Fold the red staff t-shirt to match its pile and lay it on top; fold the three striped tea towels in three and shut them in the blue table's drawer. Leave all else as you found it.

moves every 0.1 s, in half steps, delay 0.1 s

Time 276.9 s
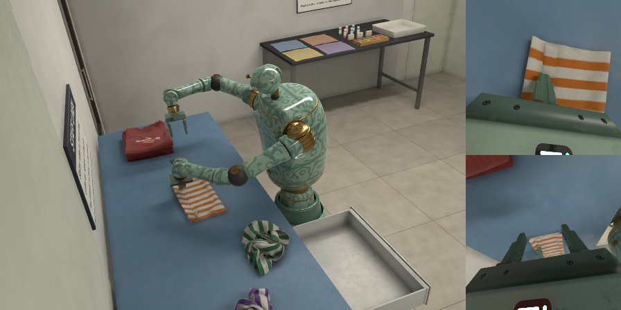C531 R404755747512593464595500532070e459705804 L408789673480584551595503531000e485739615

R496498514 L481498548504498505500
R496500514 L481498551
R496500514 L481500551503500503500
R496500514 L481498551503500503500
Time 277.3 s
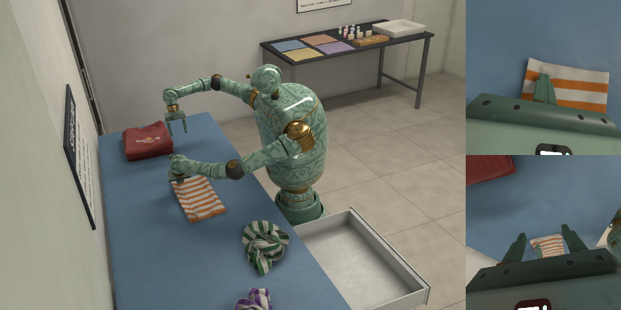C531 R403755750512593464595500532070e459705805 L403789684479582553595504532000e482738626

R498498513 L483494547503500503500
L494474529501500504500
R500498503 L508456509
L516446497
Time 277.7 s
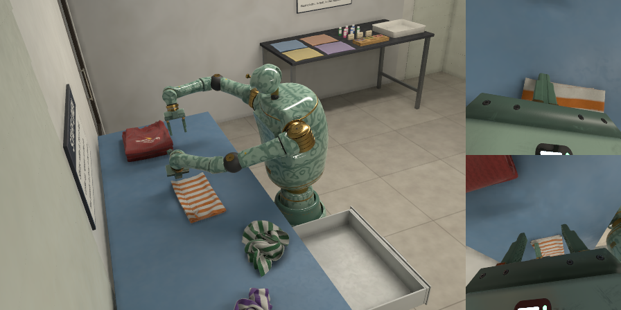C531 R403755752512593464595500532070e460705805 L401786692477581554595506532000e480736635

R503498495 L519448491500500500510
R507500475 L531460465497500497500
R512502453e489494488 L541472432496500495508
R514502437e490492485 L548478412493500495500
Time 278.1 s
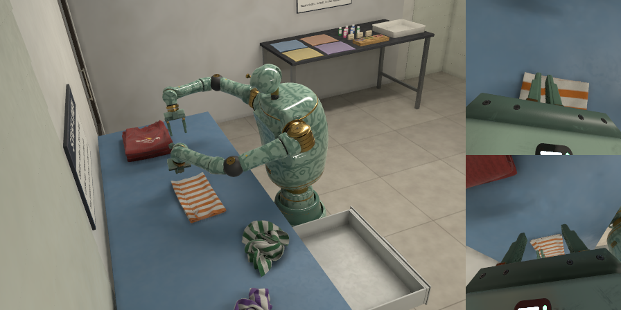C531 R403755749512593464595500532070e459705805 L406776687477582553594505532018e481734624

R514500437 L548478410493500495508e529496411
R515500439 L550478414492502494500e531494417
R514504440 L548482412493502492509
R514502437 L547478411493500495500
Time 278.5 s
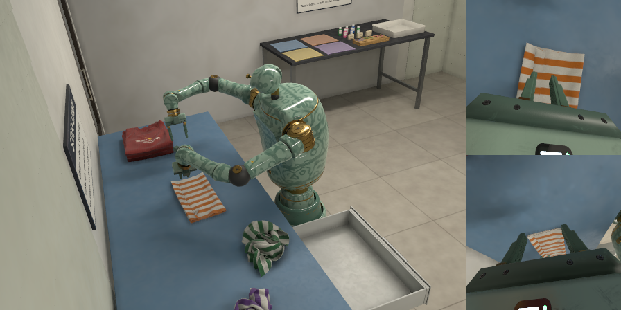C531 R406756735512593465595500532070e456704801 L416772668480585548595504532035e487733605

R515500439 L550478411493500495509
R517500440 L550478411492500494500
R514502440e482492470 L548480412492500494509
R513502438 L547480411492500494500
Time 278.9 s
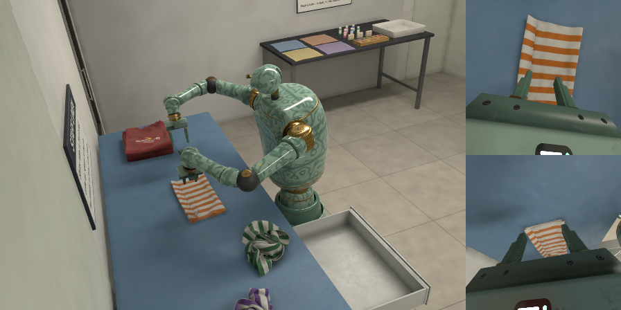C531 R409757721513593465595499532070e451704794 L427767648483589543595503532053e498728586

R515500439498500501500 L548478410492502494508
R517502440 L550478411493502492500
R514502440 L548478412495500494509
R514502440 L548478412493500495500
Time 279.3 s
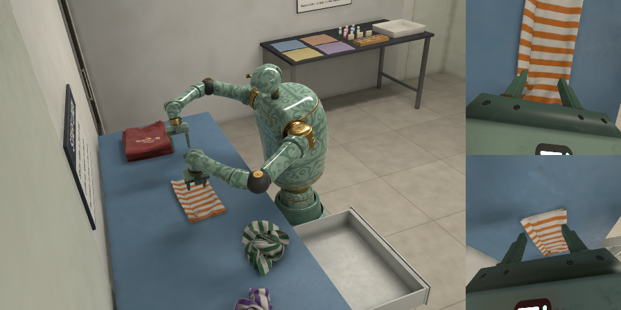C531 R412757709512593464595500532070e448703788 L436763631486591539595501532070e506724578

R514502443 L545480418493500495500
R508500464 L529486448495500497500
L511494479
hold
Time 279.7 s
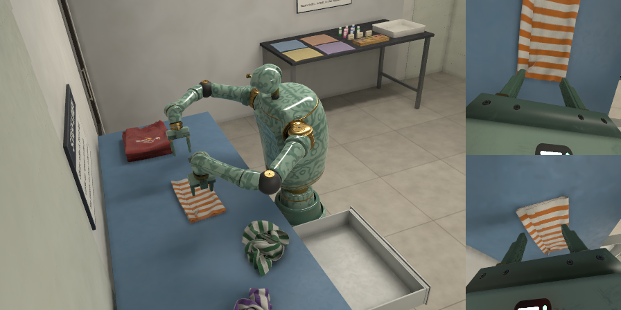C531 R414757700512593465595500532070e444704781 L443760618487593536595501532070e516719570

hold
hold
hold
hold
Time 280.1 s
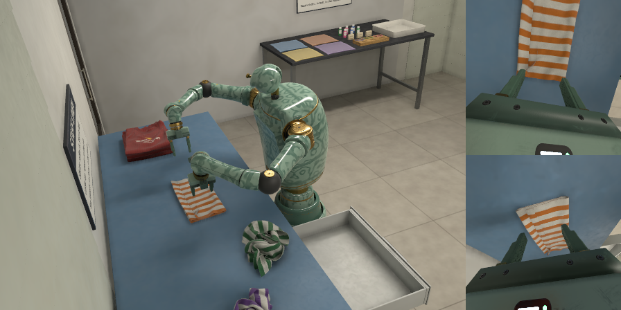C531 R414757700512593464595500532070e444704781 L443760618488593535595500532070e516719570

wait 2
R498496515 L496526495490500495477
R495492531 L491552489479500492460
R492492539 L488562486474500491467
R492492539 L487562485475500493470e470512521
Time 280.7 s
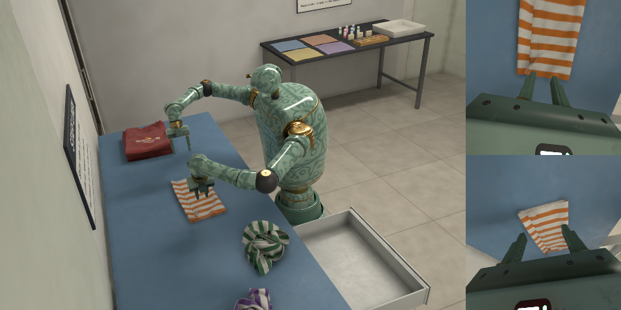C531 R413757704512593464595500532070e445704783 L442767616492596527595499532023e513719572

R492490539 L488562484475500493500e469514522
R493492538 L488560486475500493500e469512525
R495494534 L489550494479500494500
R498496528 L492544499483500496500
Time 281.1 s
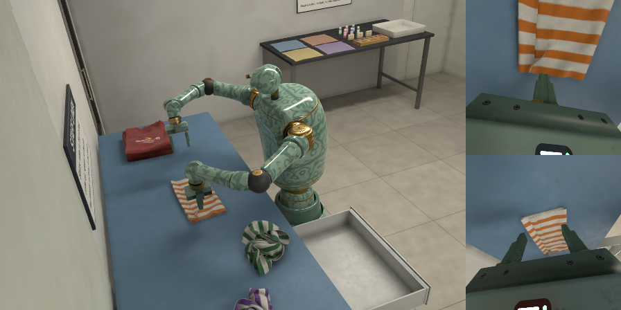C531 R411755712512592464595500532070e448704789 L439780613498600509595499532000e506722576

R498500525503500500500 L493542501487500498500
R499500523 L493538504490500498500
R499498523 L490524519494500500500
R498498525 L484508533496500501500
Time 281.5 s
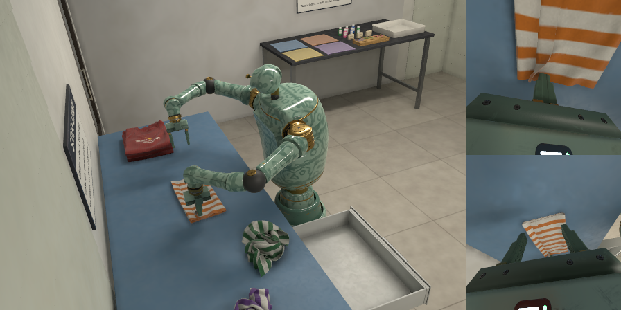C531 R411755717512593465595500532070e449703791 L437789614500600501595500532000e502724581

R498500525 L480500541497500503500
R497500524 L480498544498500504500
R497498524 L482500543
R497498524 L480500541501500504500
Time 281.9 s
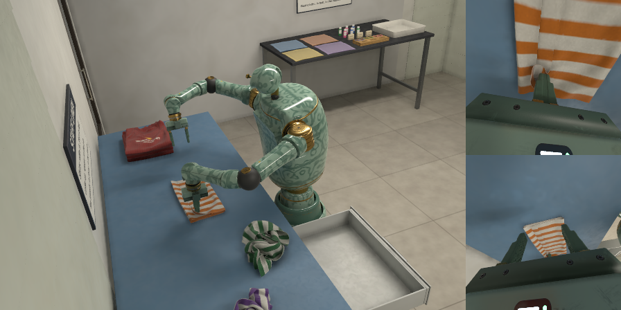C531 R410755722512593465595500532070e451704794 L433789622498600499595502532000e497725587

R497500524 L480500541504500505500
R497500524 L482498543507500505500
R499498523 L483498544508500506500
R499498523 L483500544508500506500
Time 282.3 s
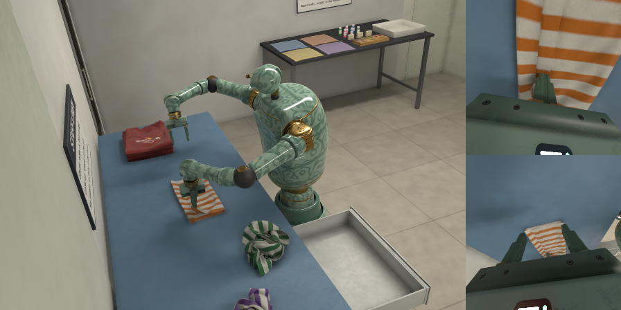C531 R409755727512593465595500532070e453704797 L429789631495600502595504532000e493726592

R498498525 L483500544508500506500
R498500525 L482500543508500506500
R497500524 L482498543510500505500
R497498524 L483498544510500505500
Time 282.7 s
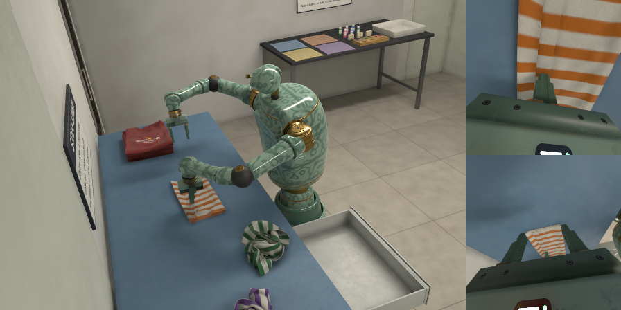C531 R408755732512593465595500532070e455704800 L425790640491599508594506533000e490728596

R497498524 L483500544508502506500
R499498523 L483500544508502506500
R499498520 L481498546510500505500e491518526
R496498517 L481498548511500506500
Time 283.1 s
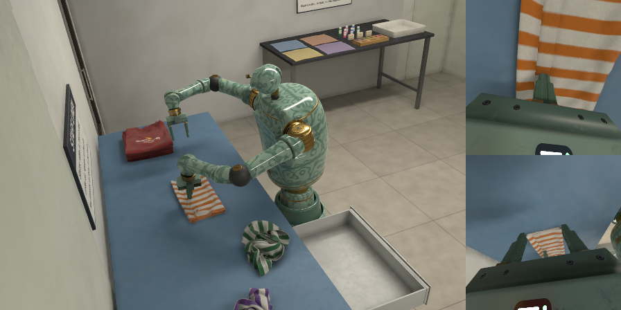C531 R408755738512593465595500532070e457704802 L420789651488598515594507532000e487732603

R496500514 L481500551511502506500
R496500514 L481498551509502508500
R496498514 L482498553511502506500
R496498514 L483498550511500506500
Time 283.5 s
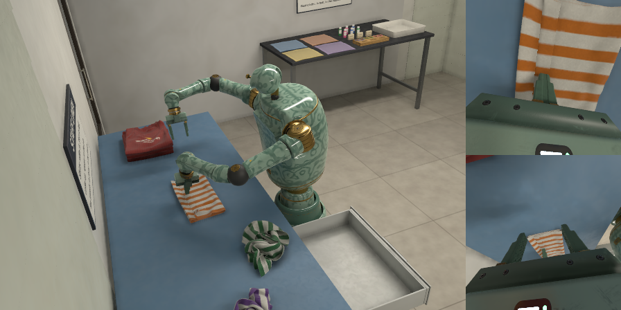C531 R407755740512593465595500532070e457705803 L417789661484596522594509532000e486734608

R496498514 L483498550511500506500
R496500514 L481496551509502508500
R496500514e501496502 L481498551511502506500
R498500515e501494502 L482498553511500506500
